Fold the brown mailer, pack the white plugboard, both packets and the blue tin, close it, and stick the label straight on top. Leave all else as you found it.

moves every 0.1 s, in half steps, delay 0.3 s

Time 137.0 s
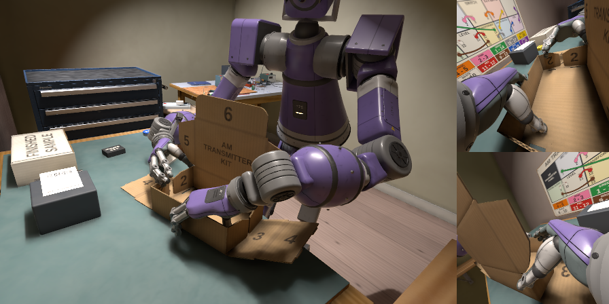C523 R477582402573540445452474416096t515488623i521606624m504607625r488607622e488579513 L494594365487596525598515491087t515505624i521401625m504403625r488407622e588559381

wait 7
Rr487496501
hold
hold
hold
hold
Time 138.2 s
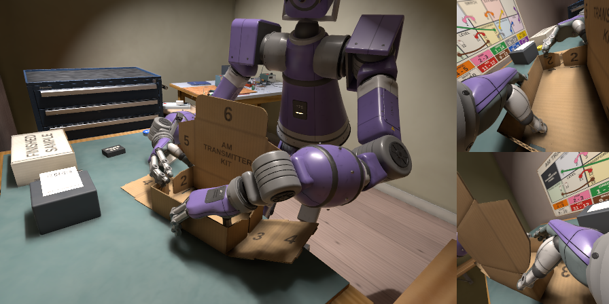C523 R477582402573540445452474417096t515488623i521606624m504607625r487607622e488579513 L494594365487596525598515491088t515505624i521401625m504403625r488407622e588559381

hold
hold
Rr488495501
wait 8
Rr488496501
hold
hold
hold
Rr488496500
hold
hold
Rr488497501
hold
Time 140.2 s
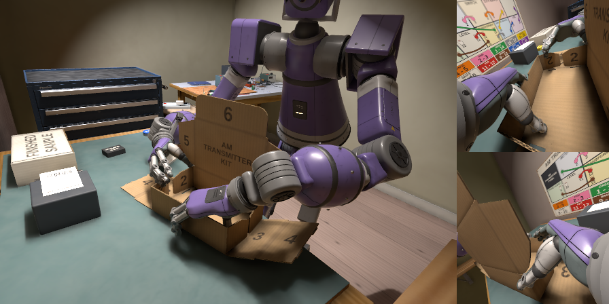C523 R477582402573540445452474417096t515488623i521606624m504607625r487606621e488579513 L494594365487596524598515491087t515505624i521401625m504403625r488407622e588559381

hold
Rr488497501
hold
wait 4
Rt501504500r488496501
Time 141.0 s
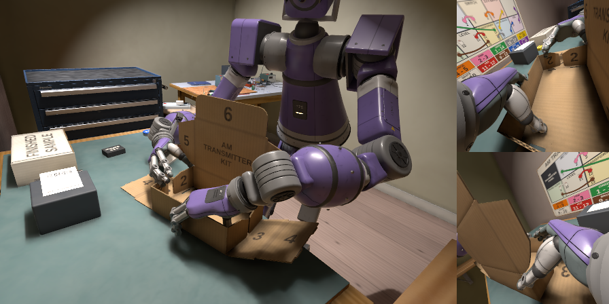C523 R477582402573540445451474417096t515488623i521606624m504607625r487607621e488579513 L494594365487596524598515491087t515505624i521401625m504403625r488407622e588559381

hold
hold
Rt500504501
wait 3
Rr489497501
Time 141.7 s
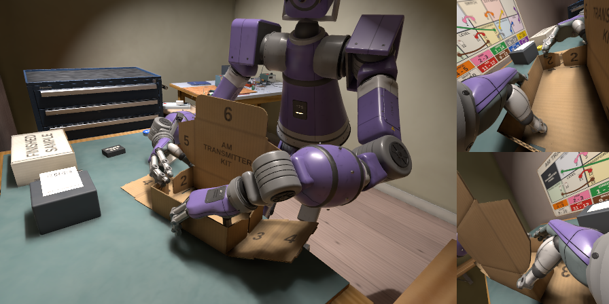C523 R478582402573540445451474417096t516489622i521606624m504607625r487607621e488579513 L494594365487596524598515491087t515505624i521401625m504403625r488407622e588559381

L499516503t500500501i500500501
Rt499504501 L484476501t500502500i500498500m500497500r500496500
L470432498t500506499i501496499m500493500r500490500
L469396489503496505500t501507498i501495499m500491500r500490500
L492402479507492503500r500492500
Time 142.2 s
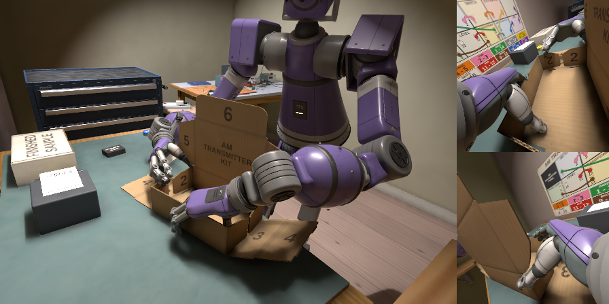C523 R477582402573540445451474417096t516489622i521606624m504607625r488607622e488579513 L493594365488596525598515491088t514505625i520399625m504403625r488407622e587559381

L537430462514482503500r500495500e540478477
Rt498504501 L579454445521470503500t500501500
L607470434527464502500
Rt497504501r489496501 L604478440527466502500
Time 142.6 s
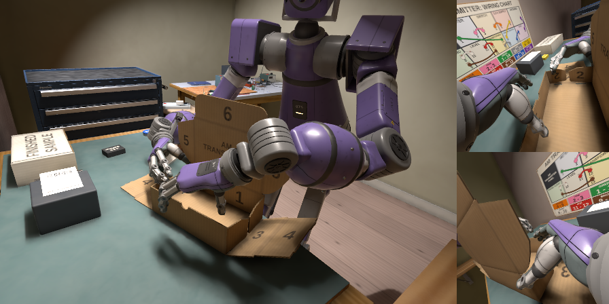C523 R477582402573540445451474416096t517489622i521606624m504607625r487607622e488579513 L490575363484595528598517496096t515511623i521394624m504394625r487396622e587552376

L567488460517480501500
L520500487
L498504497
hold
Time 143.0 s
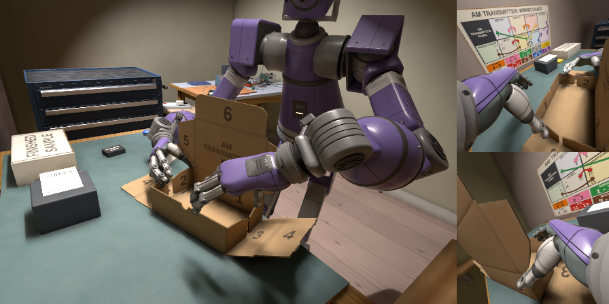C523 R477582402573540445451474416096t516488622i521606624m504607625r487607622e487579513 L509569352476589537596518520096t515512623i521394624m504394625r487393622e603553375

hold
hold
hold
L497506495
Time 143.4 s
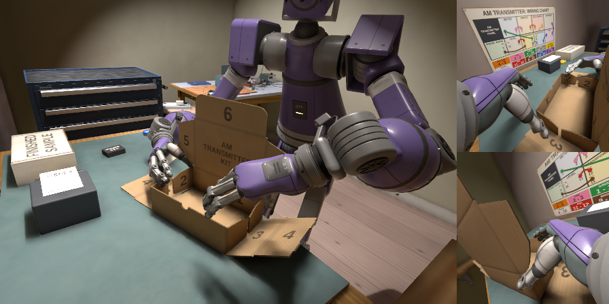C523 R477582402573540445451474416096t515488623i521606624m504607625r487607622e487579513 L511568351475589539596518522096t515512623i521394624m504394625r487393622e605553375

Rt497504500
hold
L496502498
Rt497504501
hold
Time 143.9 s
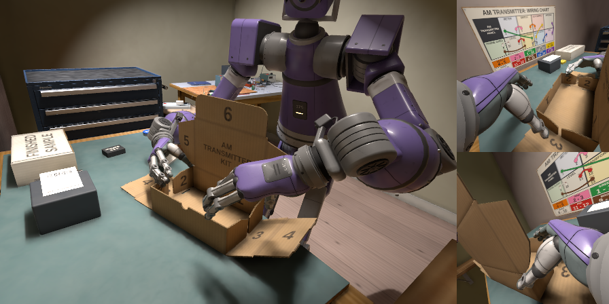C523 R477582402573540445451474416096t516489623i521606624m504607625r487607622e487579513 L511568351475589539596517522096t515512623i521394624m504394625r487393622e605553375

Lr500503500
Rt498505501 Li501500500m501500500r500524499
Li502500500r501558480
Lm502500500r502560455
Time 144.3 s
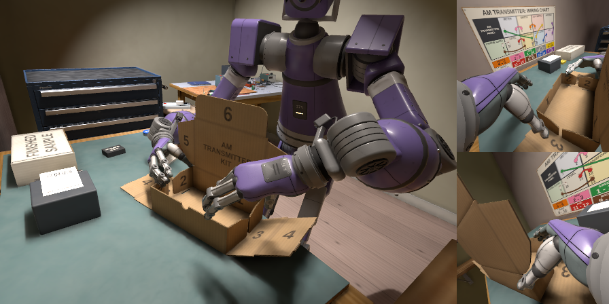C523 R477582402573540445451474416096t515488622i521606624m504607625r487607622e487579513 L511568351475589539596517522096t515512623i521394624m504394625r487394622e605553375

Rt498504501 Lr503538448
Lr502511464
Li501498499r500499487
Lr500500496
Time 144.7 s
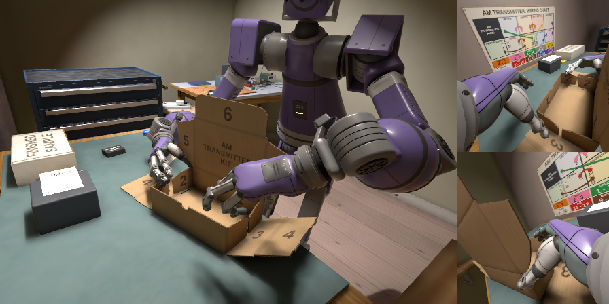C523 R477582402573540445451474416096t515489622i521606624m504607625r487607622e487579513 L511568351475589539596517522096t515512623i523396625m506394625r489459581e605553375

Lr500500498
hold
hold
Rt499504500
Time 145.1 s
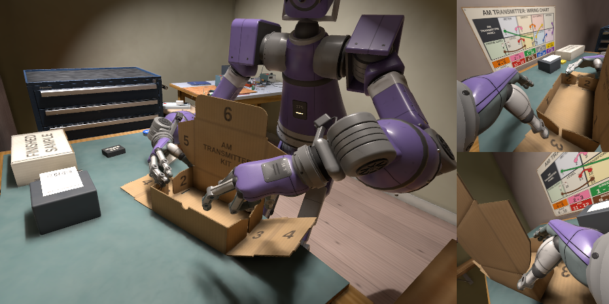C523 R477582402573540445451474416096t515489623i521606624m504607625r487607622e487579513 L511568351475589539596517522096t515512623i524398626m506394625r490460566e605553375

hold
hold
Rt498503501
hold
hold
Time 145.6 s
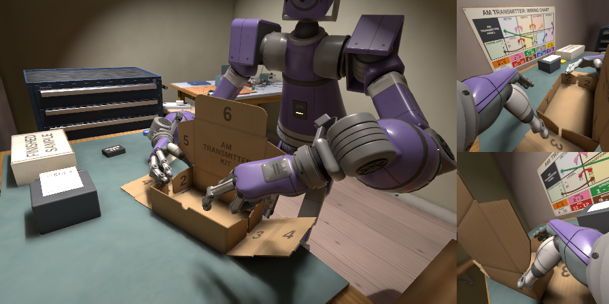C523 R477582402573540445451474416096t516490622i521606624m504607625r487607622e487579513 L511568351475589539596517522096t515512623i524399626m506394625r490460566e605553375

hold
hold
Rr489496500
hold
hold
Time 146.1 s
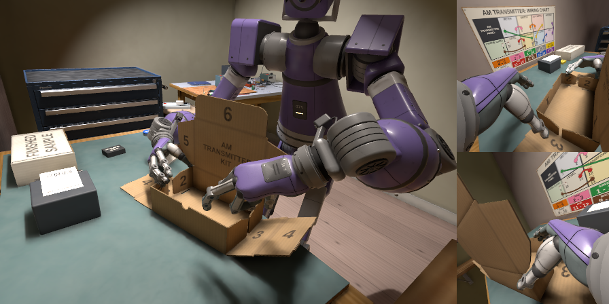C523 R477582402573540445451474416096t515488622i521606624m504607625r487607622e487579513 L511568351475589539596517522096t515512623i524399626m506394625r490460566e605553375

hold
hold
Rr490497501
hold
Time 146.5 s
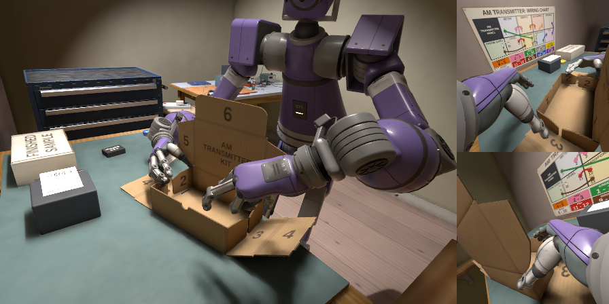C523 R477582402573540445451474416096t515489623i521606624m504607625r487606621e487579513 L511568351475589539596517522096t515512623i524399626m506394625r490460566e605553375

Rr489497502
hold
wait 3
Rr490495501
hold
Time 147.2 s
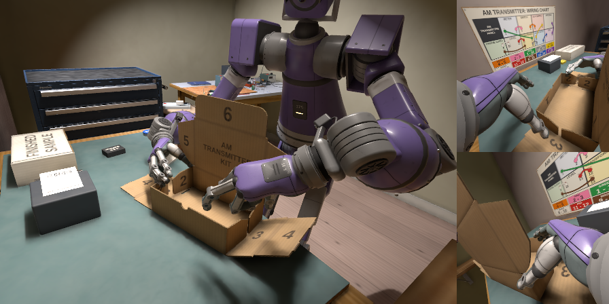C523 R477582402573540445451474416096t515489623i521606624m504607625r487608622e487579513 L511568351475589539596517522096t515512623i524399626m506394625r490460566e605553375

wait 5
Rt498503500
hold
hold
hold
Rt498503501
hold
hold
hold
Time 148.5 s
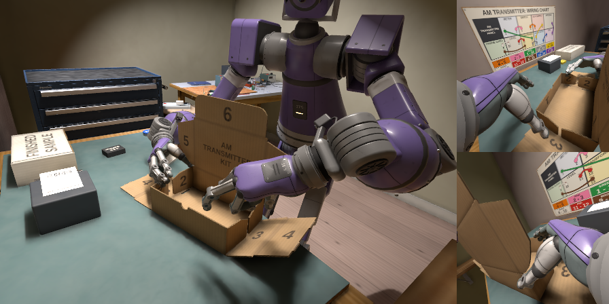C523 R477582402573540445451474416096t515489623i521606624m504607625r488607622e488579513 L511568351475589539596517522096t515512623i524399626m506394625r490460566e605553375

Rt498504500
hold
hold
Rt499504501
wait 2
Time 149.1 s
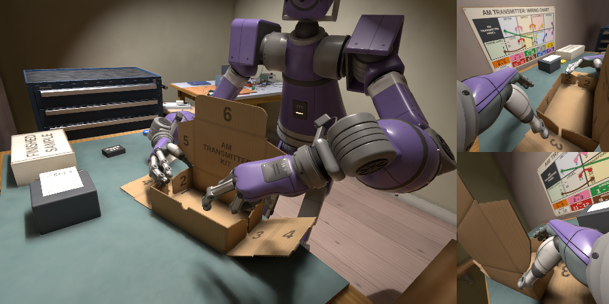C523 R477582402573540445451474416096t515490622i521606624m504607625r488607622e487579513 L511568351475589539596517522096t515512623i524399626m506394625r490460566e605553375

hold
hold
hold
hold
hold
Rt499504501
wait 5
Rt499503500
hold
Rt499503501 L519504488507490500500t500496501i500502500m500505500
R502520499r489496501 L562510470522472498500t500490501i500508500m500511500
Rt498503501 L600516455533458496500t500490501i500508499m500512500
L615518450538452497500t500488500m500512500
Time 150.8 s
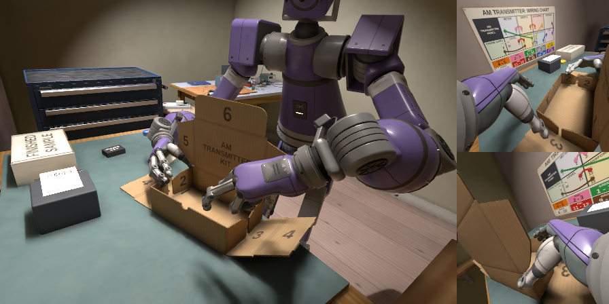C523 R477582402573540445451474416096t515490622i521606624m504607625r488607622e487579513 L511568351475588539596517523096t515512623i524399626m506394625r490460566e605553375

R502520499 L611524458538450497500t500495500m500505500
L595538475537450498500t500495500i500503500m500505500e597496537
L579552490533452500500t500494500i500505500m500503500
Rt499503500 L560562504533454503500t500498500i500503500m500502500
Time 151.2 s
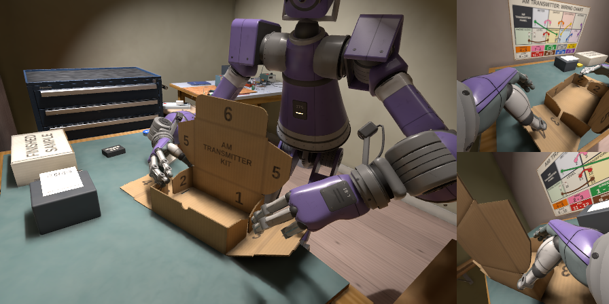C523 R477582402573540445451474416096t515489623i521606624m504607625r487607621e488579513 L534571342461577550582504557074t515498624i523408625m506409625r490460566e626554380

L532566520530456502500t500494500i500503500m500503500
Rr490495502 L491556534522468500500t500501500i500499500m500500501
Rt500502500 L470542535512478500500m500499500
L475522521i500499500m500499500
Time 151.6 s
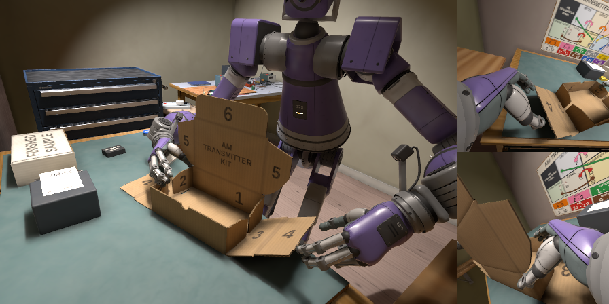C523 R478582402574540445452475416096t515490623i521606624m504607625r487608621e488579513 L546581342445566551561491579067t515494624i523412625m506411625r490460566e639554387

hold
Rr490494501
hold
Rr490494501
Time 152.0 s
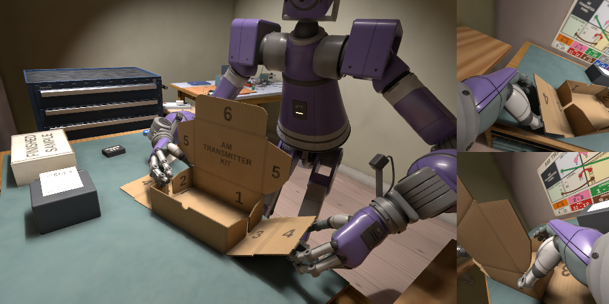C523 R478582402573540445452474416096t515490622i521606624m504607625r487608622e488579513 L543588348438562548550485585068t515495624i523411625m506411625r490460566e643557393

hold
Rr490494502 L497500499
hold
L499500498
hold
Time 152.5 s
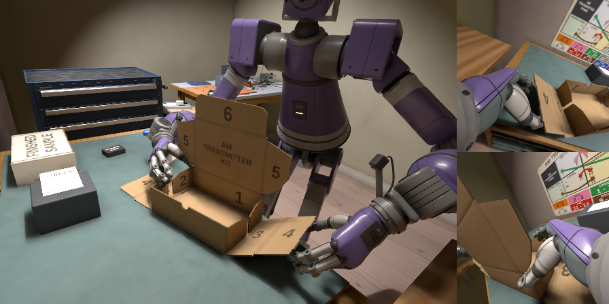C523 R478582402573540445452474416096t515490622i521606624m504607625r487607621e488579513 L543588348438562548550485585068t515495624i523411625m506411625r490460566e643557392

R502520499
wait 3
L480486517497524499500t500498500i500502500m500502500
L464474533491546501500t500493500i500508500m500507500
L471472526480554506500t500488500i500513500m500512500
